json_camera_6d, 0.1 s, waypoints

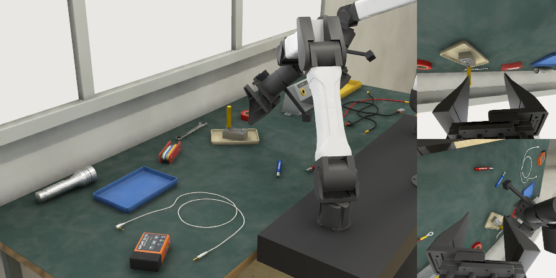R 352 -152 1511, -48 87 -3, -73 -42 -54, 74. L 141 -63 1495, -67 53 52, -37 36 -85, 75. Camera 649, -1 -92 -40
{"right": {"position": [0.352, -0.152, 1.511], "rotation": [0.487, 0.245, -0.838, -0.726, -0.419, -0.545], "gripper": 0.074}, "left": {"position": [0.141, -0.063, 1.495], "rotation": [0.637, 0.770, 0.045, -0.374, 0.360, -0.855], "gripper": 0.075}}

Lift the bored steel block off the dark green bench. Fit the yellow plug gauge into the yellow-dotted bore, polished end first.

{"right": {"position": [0.352, -0.152, 1.511], "rotation": [0.488, 0.245, -0.838, -0.726, -0.419, -0.545], "gripper": 0.074}, "left": {"position": [0.143, -0.060, 1.484], "rotation": [0.630, 0.775, 0.045, -0.377, 0.356, -0.855], "gripper": 0.075}}
